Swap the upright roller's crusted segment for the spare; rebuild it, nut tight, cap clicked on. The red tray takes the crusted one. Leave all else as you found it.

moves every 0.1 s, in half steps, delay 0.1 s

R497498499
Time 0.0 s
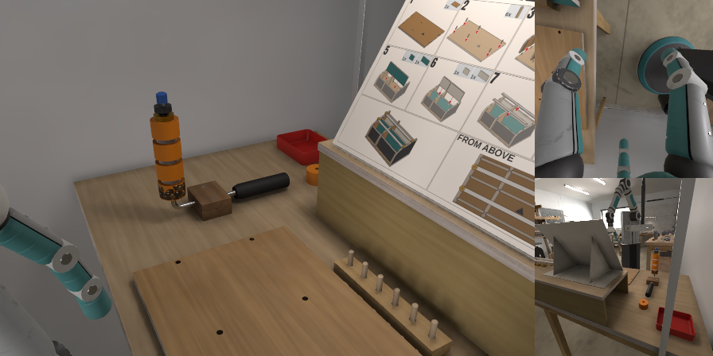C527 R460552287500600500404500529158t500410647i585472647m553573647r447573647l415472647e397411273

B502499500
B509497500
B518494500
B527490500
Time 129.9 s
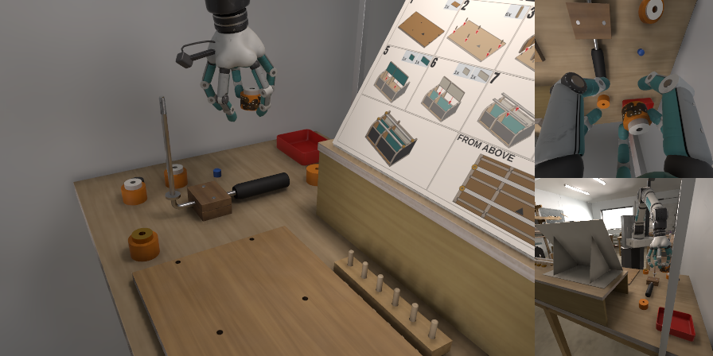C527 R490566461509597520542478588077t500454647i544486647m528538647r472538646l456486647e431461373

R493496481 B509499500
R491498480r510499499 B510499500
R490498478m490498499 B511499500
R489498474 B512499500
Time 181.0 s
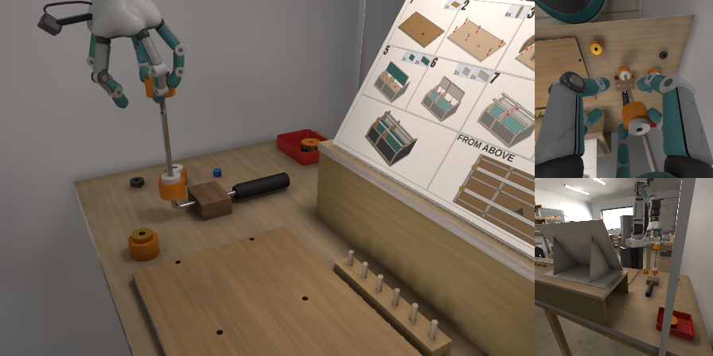C527 R453548421510598516549482585077t500454646i543486646m529537646r471537646l457486646e403437334

R501508497
R501510497
R501510497
R501510497
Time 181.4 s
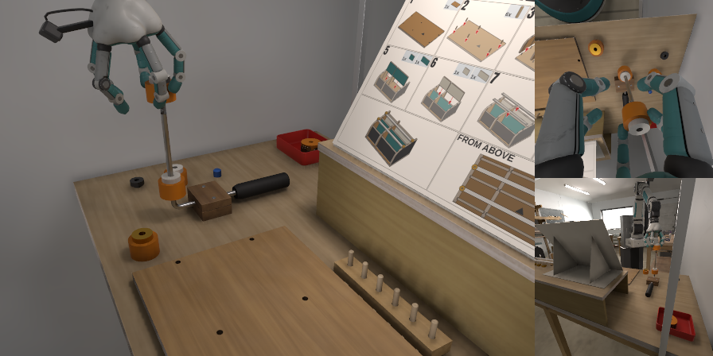C527 R453550421510598516549482585077t500454646i543486646m529537646r471537646l457486646e404437335

R501508497
R499508496
R499510496
R501510497
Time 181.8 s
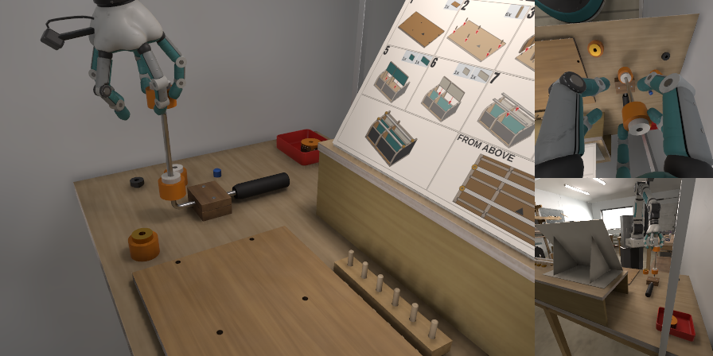C527 R453553421510598516549482585077t500454646i543486646m529537646r471537646l457486646e404437336

R502508499
R499508498
R499510498
R501510497
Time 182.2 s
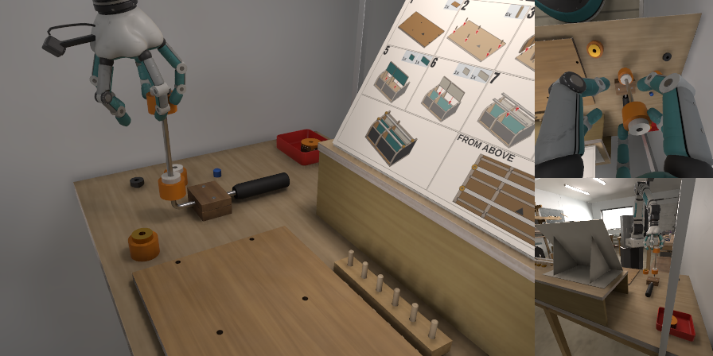C527 R453555421510598516549482585077t500454646i543486646m529537646r471537646l457486646e405438337

R501508497
R501506497
hold
hold
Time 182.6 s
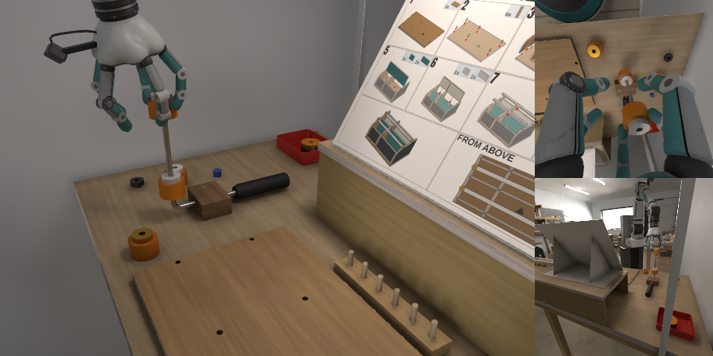C527 R453557421510598516549482585077t500454646i543486646m529537646r471537646l457486646e406438338

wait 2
R499512496502500499500
R499528496504500499500
R499550496504500499500
R501568497504500499500
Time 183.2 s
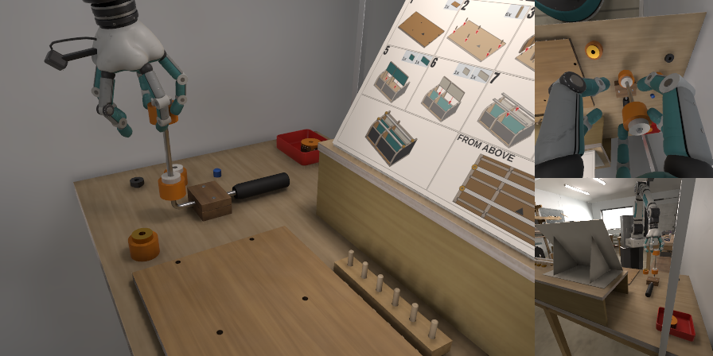C527 R453561421510598517549480585077t500454646i543486646m529537646r471537646l457486646e407439341

R501580497
R499580498
R499566498
R499550498
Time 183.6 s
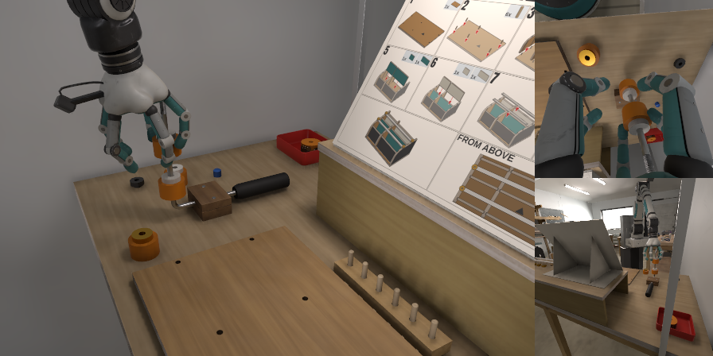C527 R453578421510598518549479585077t500454646i543486646m529537646r471537646l457486646e412443350

R501532496
R501518497
R499508496t500499500i501500500m498500500r502500500l499500500
Rt500498501i503499501m499502501r501502501l497499501
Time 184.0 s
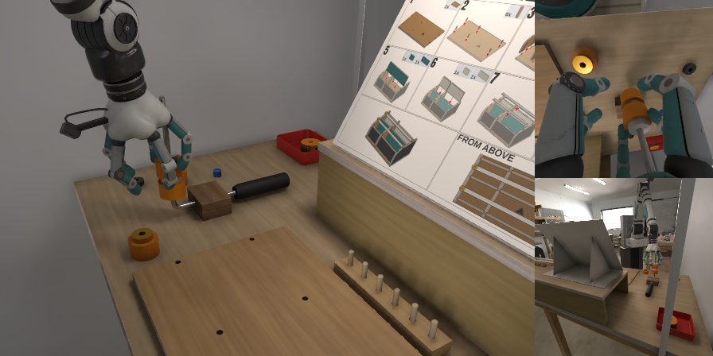C527 R453585421511598518549479585077t500454646i543486646m529537646r471537646l457486646e414445354

R498498494t500494501i506498501m501505501r499505501l494498501
R497498492t500497501i504499501m500503501r500503500l496499501
R498498494t500495500i505498500m502505500r498505500l495499500
R499498496t500499500i502500500m501503500r499502500l498500500
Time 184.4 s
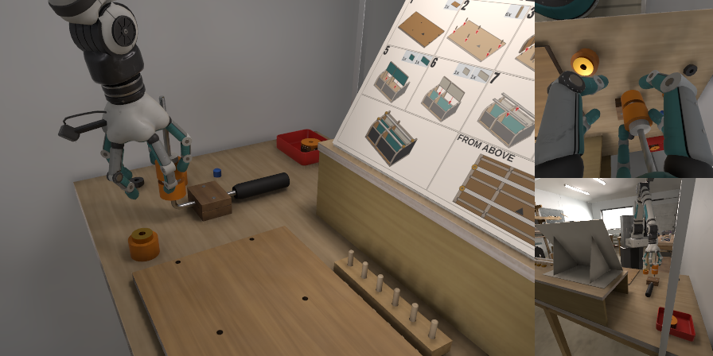C527 R453585420511598518549479585085t500450647i547485647m530540647r470541647l453485647e414445353

R498498494t500496500i505499500m503504500r498503500l495499500
R498498494t500499500i502500500m501501500r499501500l498499500
R498498494t500496500i505498500m502503500r498503500l495498500
R498498494t500499500i501499500m500501500r499501500l499499500
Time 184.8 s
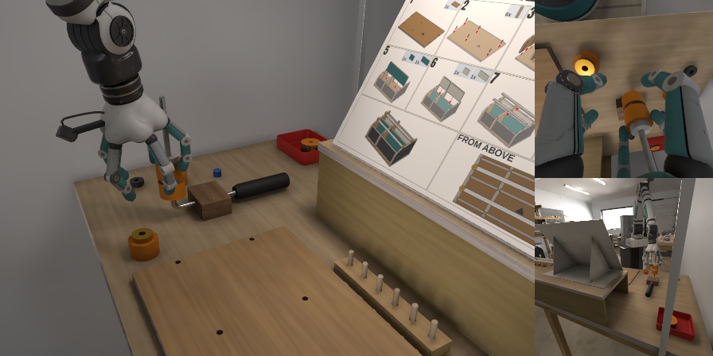C527 R452585419511598518549479585091t500447647i551484646m532544647r469543647l449484647e414444353

R498498494t500495500i504498500m502503500r497504500l496499500
R498498494t500495500i505498500m503504500r497504500l495498500
hold
Rl497499500
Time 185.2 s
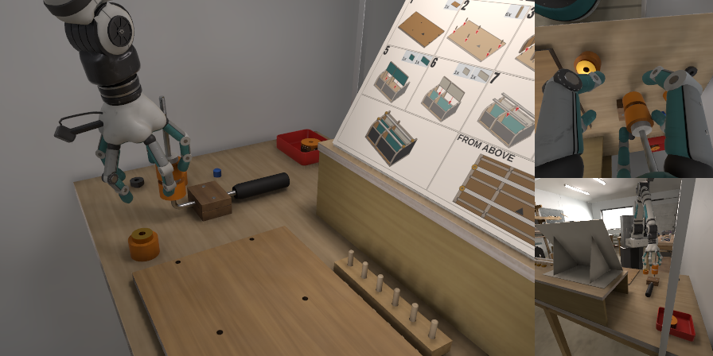C527 R452585419511598518549479585100t500442647i555482647m534547647r466547647l445482647e414444352

Ri501500500
hold
hold
R491496482
R482494468t500502500i498501500m499499500r501499500l502501500
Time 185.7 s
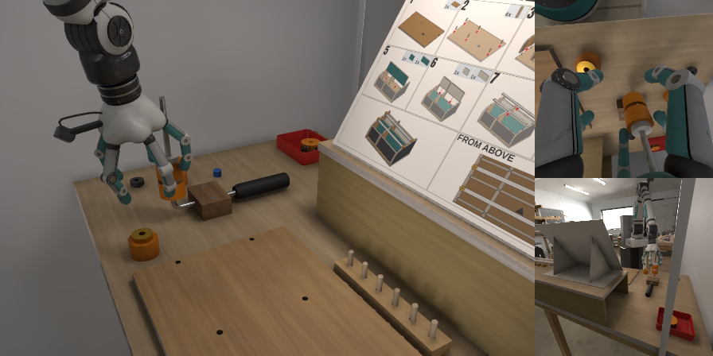C527 R451585418511598518549479585103t500441647i557482646m535548647r465548647l443481647e413444351

R469490462t500505500i495502500m497496500r503496500l505502500
R457490464498500501500t500509500i492503500m495493500r505493500l508503500
R441490489494500502500t500510500i490503500m494491500r506491500l510503500
R430490523495500504500t500511500i489503500m493490500r507490500l511503500
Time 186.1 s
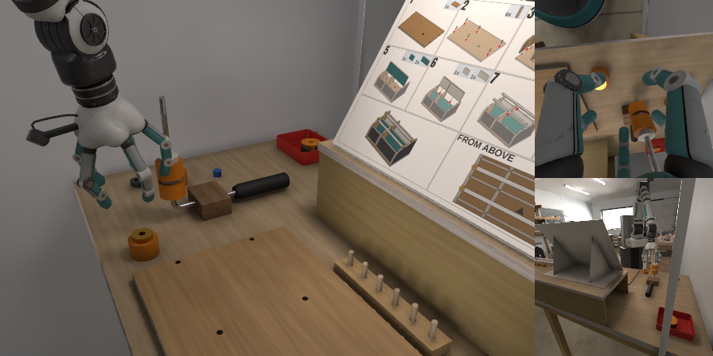C527 R442583412510598517549480585088t500448647i550484647m531543647r469542647l450484647e408441346

R430494553493500505500t500511500i489504500m493490500r507490500l511504500
R438496571493500505500t500511500i489504500m493490500r507490500l512504500
R456500586493500505500t500503499i496501499m497496499r503496499l504502499
R478502593494500506500t500505498i494502498m496494498r504495498l506502498
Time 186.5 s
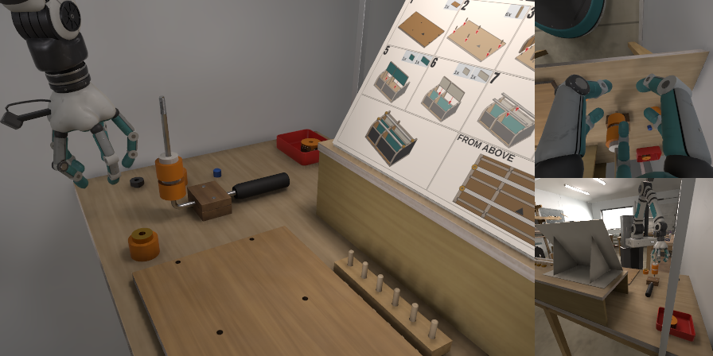C527 R429582426508599512549486586063t500460647i538488646m523532647r477532647l462488647e405444355

R506504593494500506500t500503500i498500500m499498500r501498500l502500500
R529508592495500504500t500501500i500500501m499499500r501499500l501500500
R549512584495500504500t500502500i497501500m498497500r503497500l504501500
R562514578495500504500t500500501i499500500m500500501r500500501l501500500
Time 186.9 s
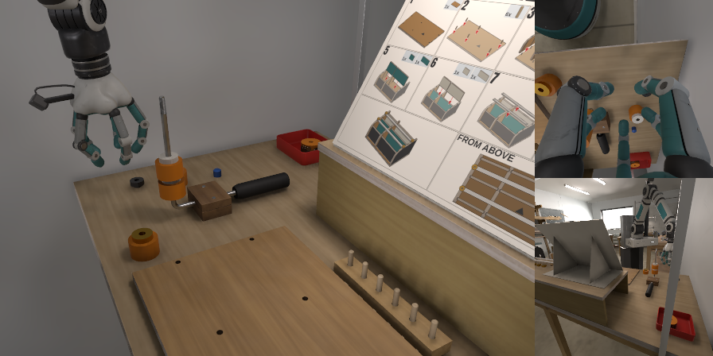C527 R433585446504600506550492586059t500462646i537488646m522530646r478530646l464488646e409453370

R571520568495500504500t500502500i497501500m498498500r502498500l502501500
R573526561495500504500t500504499i496501499m497496499r502496499l504501499
R568536552495500504500t500499500i500500501m500501500r499501500l499500501
R557542541497500503500t500499500
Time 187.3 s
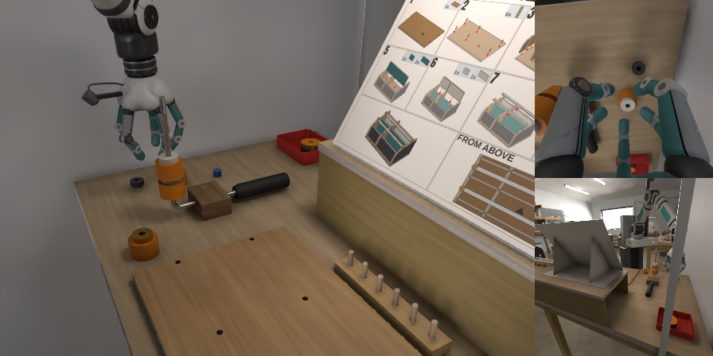C527 R448591460501600501550499587052t500465646i533489646m520527646r480527646l467489646e418468382

R536542523498500501500t500498501
R513534508500500500500i501500500
R502518499
R501504497
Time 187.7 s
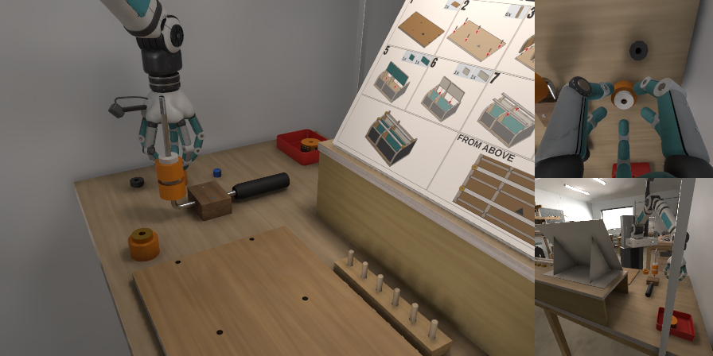C527 R452598464500600500550500587058t500463647i535489647m521530647r478530647l465489647e422475387

hold
hold
hold
R499506498
R501514497
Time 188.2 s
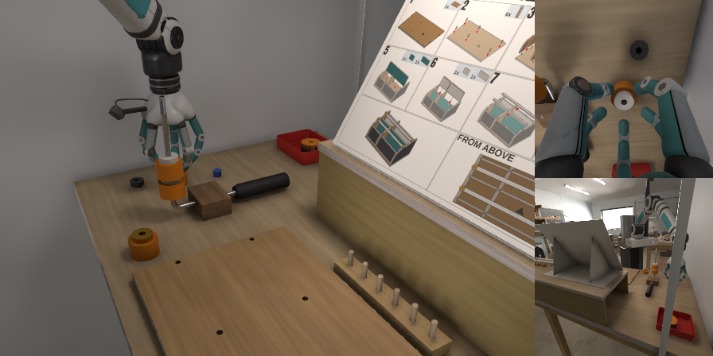C527 R452599464500600500550500587058t500463647i535489647m521530647r478530647l465489647e422476387

R501522497
R502526499
R502524499
R501518497
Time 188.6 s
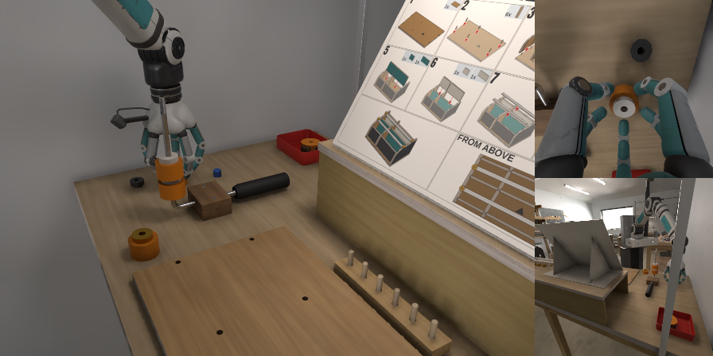C527 R453604464500600500550500587058t500463647i535489647m521530647r478530647l465489647e422479389

R501508496
hold
R499498498
Rt500502500i498500500m499498500r501499500l502501500
Rt500505500i495502500m497496500r503496500l505502500
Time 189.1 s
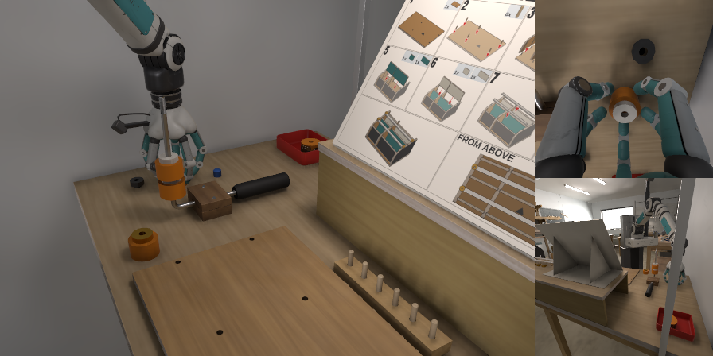C527 R453606464500600500550500587058t500464647i535489647m521530647r478530647l465489647e423480389

Rt500509500i492503500m495493500r505493500l509503500
Rt500505500i490503500m494492500r506491500l505502500
Rt500505500i495501500m497496500r503496500l506502500
Ri499500500m499498500r501499500l503501500
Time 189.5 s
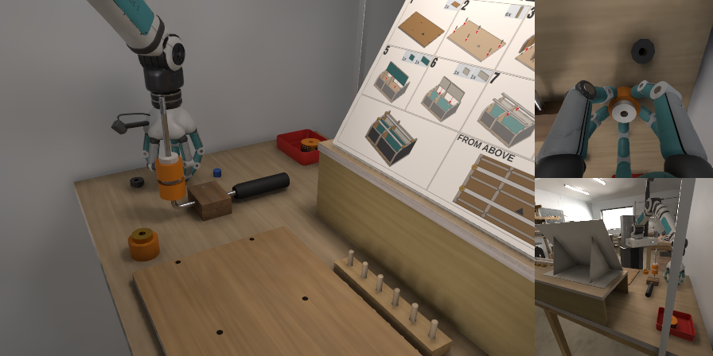C527 R453606464500600500550500587043t500471647i528490647m517524647r482524647l472491647e422480389

Rt500505498i494503497m497495497r504495497l507502497
Rt500509496i488505494m493490494r508490494l512504494
Rt500511495i484506492m491487492r511487492l516505492
Rl515504493
Rr510488493
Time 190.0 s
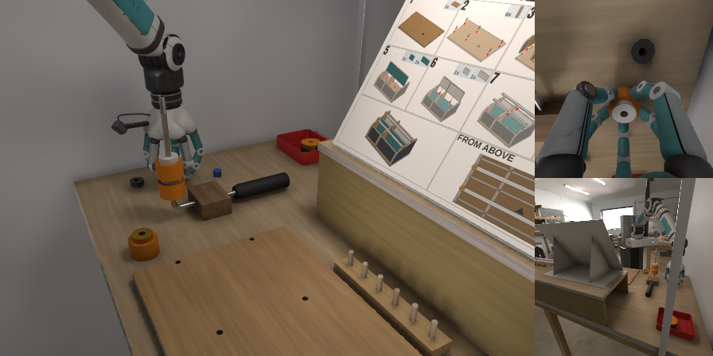C527 R452606464500600500550500587040t500472646i527491646m516523646r483523646l474492646e423480389

hold
Rm491488494
R501496497
R501482497
R501464497
R502440495
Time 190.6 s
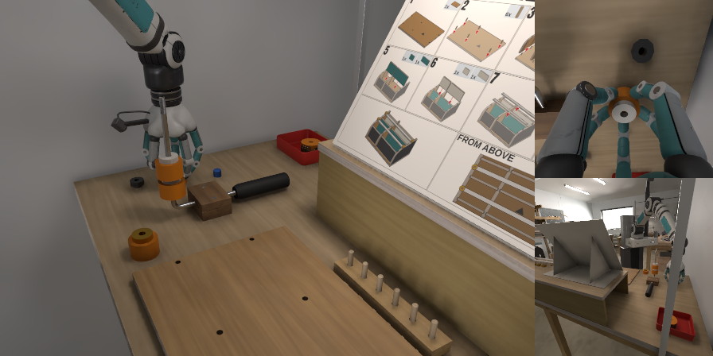C527 R453602464500600500550500587041t500472646i527491646m516523646r483523646l474492646e422477388

R502420489
R503404480
R503398471
R505396466
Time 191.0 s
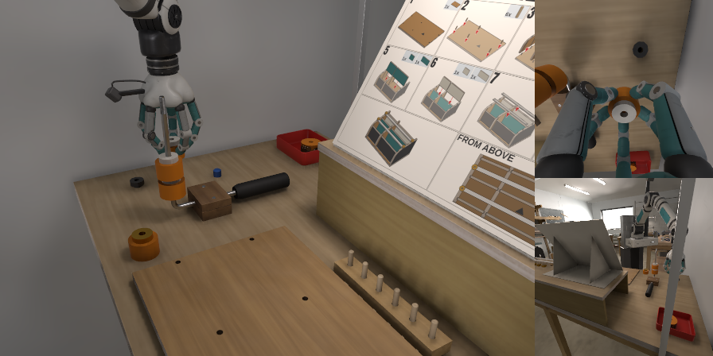C527 R453583460500600501550499587040t500472646i527491646m516523646r483523646l474492646e420466380

R506396464
R507398459i486507493
R508402452
R510406443
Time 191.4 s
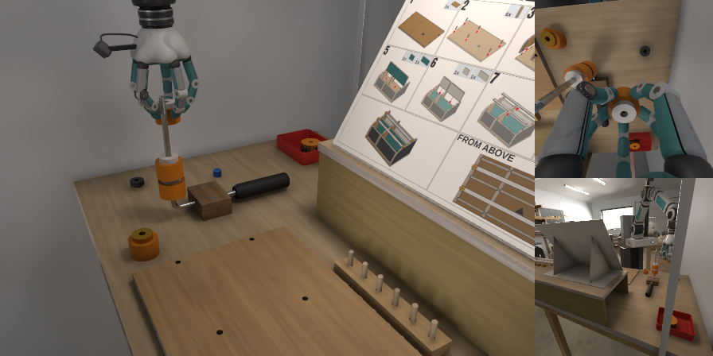C527 R455561451500600501550499587041t500472646i527491646m516523646r483523646l474492646e416454368

R509410437
R509420431
R512436428
R512462432
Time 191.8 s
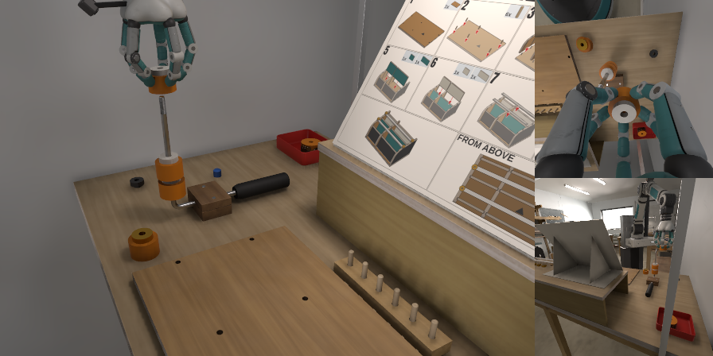C527 R457545437500600501550499587041t500472646i527491646m516523646r483523646l474492646e412444353

R510484445r510489493
R505506466
R502516487
R501514496
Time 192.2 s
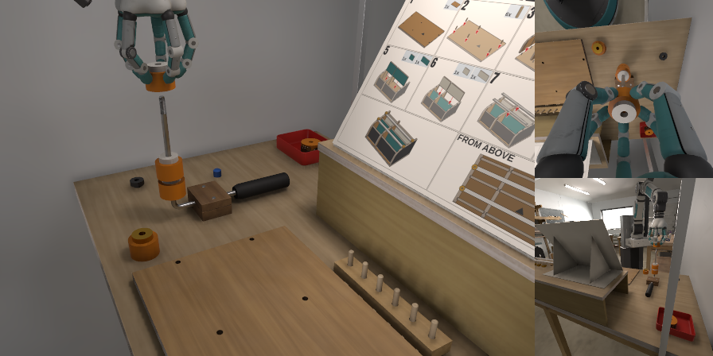C527 R458545430500600501550499587041t500472646i527491646m516523646r483523646l474492646e411442348

hold
hold
hold
Rt500510495i486507493r511490494l515503493
hold
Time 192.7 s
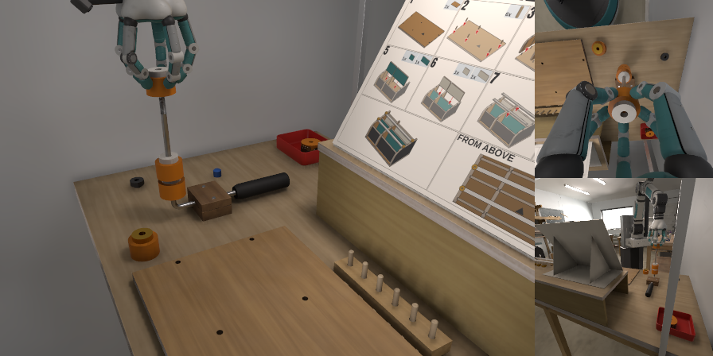C527 R458545429500600500550500587041t500472646i527491646m516523646r483523646l474492646e411442348

hold
R499502498
R499508498
R499510496
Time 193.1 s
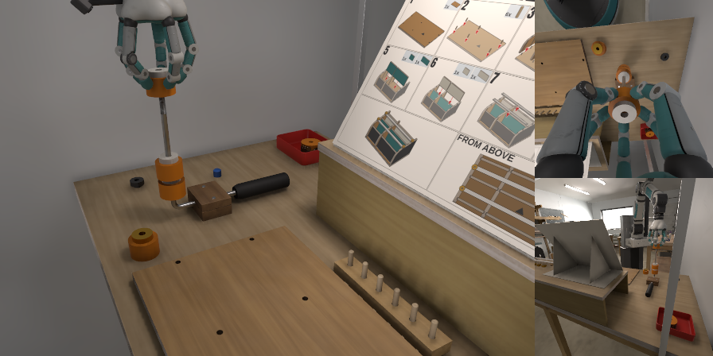C527 R458546429500600500550500587041t500473646i527491646m516523646r483523646l474492646e412442349

R499508498
R501506497
R501508497
R501508497
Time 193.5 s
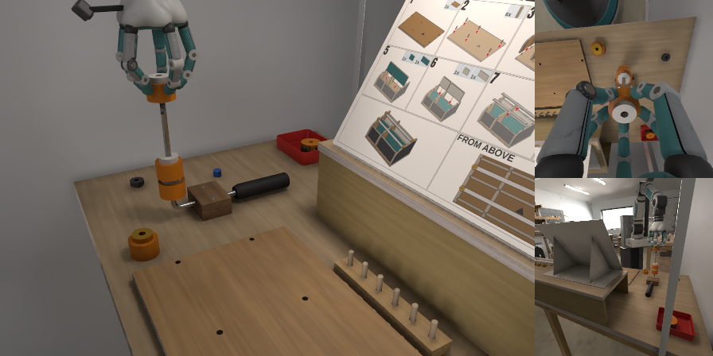C527 R458549429500600500550500587041t500473646i527491646m516523646r483523646l474492646e412443349

R499508498
R499508498
R499510498
R501510497
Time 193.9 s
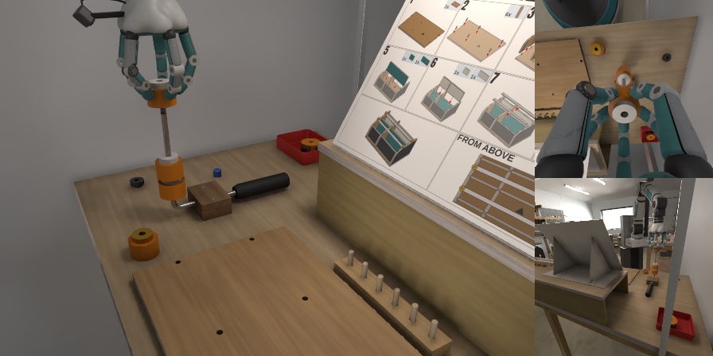C527 R458551430500600500550500587041t500473646i527491646m516523646r483523646l474492646e412443350

R501508497
R499508496i486508493m490488493l514503494
R499508496
R499508498
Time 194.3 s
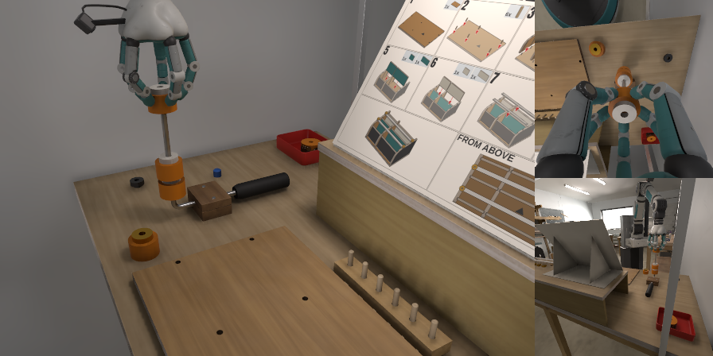C527 R458553429500600500550500587041t500473646i528492646m516523646r483524646l474492646e413443351

R502508499
R501508497
R501506497
hold
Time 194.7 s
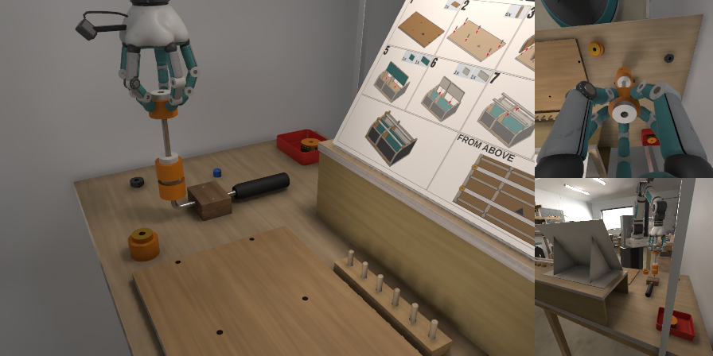C527 R458555429500600500550500587041t500473646i528492646m516523646r483524646l474492646e413444352

R499500498
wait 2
R501512497
R501528497
R501548497
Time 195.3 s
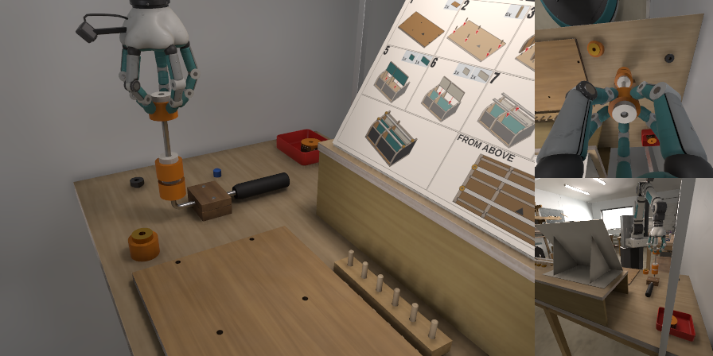C527 R458558429500600500550500587041t500473646i528492646m516523646r483524646l474492646e414445353

R499562498
R499560498
R499548498
R501532497
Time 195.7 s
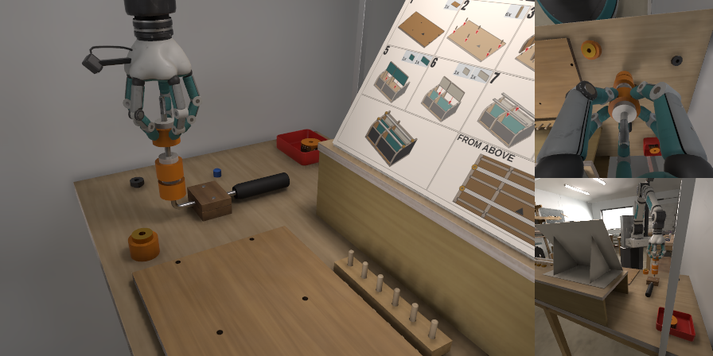C527 R458570429500600500550500587041t500473646i528492646m516523646r483524646l474492646e417448358

R499518498t500507497i489506495m493490495r508492496l510502496
R499506498t500502499i496502499m497497499r503497499l504501499
R499500498t500499500i501500500m500501500r500501500l499500500
hold
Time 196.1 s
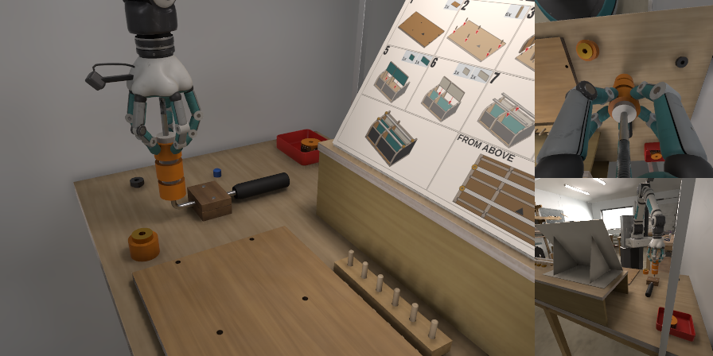C527 R458574429500600500550500587043t500472646i528491647m517524647r482524647l473492647e418449359

Rt500499500m501500500r500501500
Ri501500500m501500500l500499500
Rt500497500i503499500m502502500r499502500l498499500
Rt500494500i507498500m504506500r496506500l493497500
Rt500494501l493497500
Ri504499500m503504500r498503500
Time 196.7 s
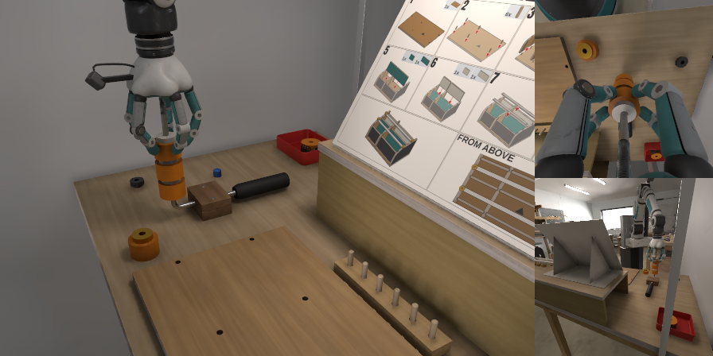C527 R458574430500600500550500587052t500467646i533490647m520528647r479528647l469490646e418449359

Rt500497500i501499500
hold
hold
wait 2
R501480497
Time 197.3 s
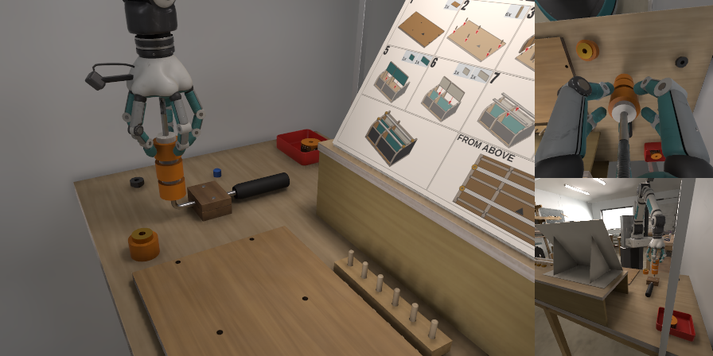C527 R458574429500600500550500587059t500463646i535488647m522530647r478530647l465488647e418449359

R501460497
R501436496
R497418492
R495404487
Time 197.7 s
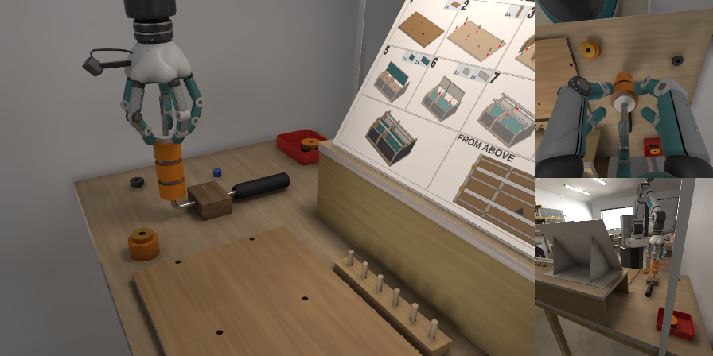C527 R458564429500600500550500587059t500463646i535488647m522530647r478530647l465488647e414445353

R494404477
R490424461
R487454447
R485500440
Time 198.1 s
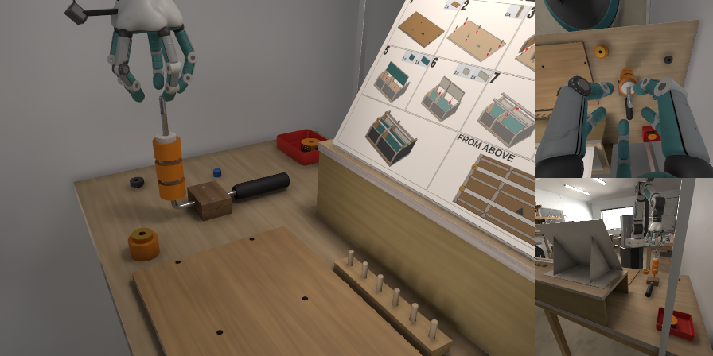C527 R456546423500600501550499587059t500463646i535488647m522530647r478530647l465488647e408439342

R485542440
R485574446
R487588452
R489596457
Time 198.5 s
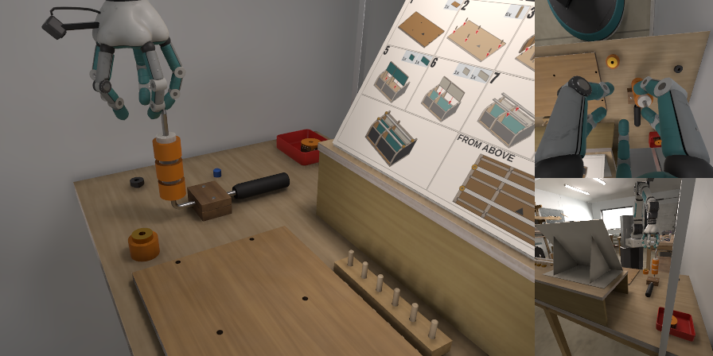C527 R453557411500600500550500587059t500463646i535488647m522530647r478530647l465488647e408438339

R491598463
R492600471
R493600475
R495598480
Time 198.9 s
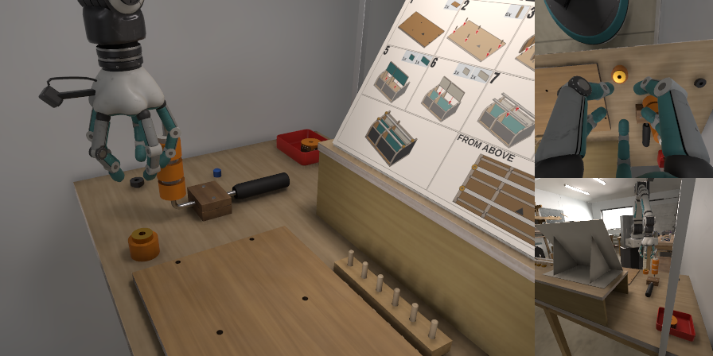C527 R451579404500600500550500587059t500463646i535488647m522530647r478530647l465488647e414442347

R496592484
R499570490
R500546494
R499520498
